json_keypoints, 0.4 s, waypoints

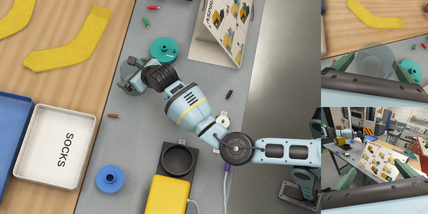R 308 -339 374, 72 63 -29, 69 -61 39, 110. L 792 219 99, 64 -18 -75, -27 -96 0, 110. Base. Camera 381 831 1638, 16 -33 -93, -90 -43 -1
{"right": {"points": [222.0, -415.2, 408.9, 263.3, -299.9, 348.7, 353.2, -379.0, 399.3]}, "left": {"points": [715.5, 241.3, 188.5, 774.2, 156.9, 98.8, 809.5, 282.1, 98.4]}, "base": [0.0, 0.0, 0.000]}

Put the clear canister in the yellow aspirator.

{"right": {"points": [222.0, -415.4, 408.8, 263.4, -300.1, 348.7, 353.3, -379.3, 399.2]}, "left": {"points": [713.6, 208.6, 187.9, 802.4, 156.7, 98.1, 782.0, 285.1, 97.9]}, "base": [-0.5, -0.4, 0.000]}
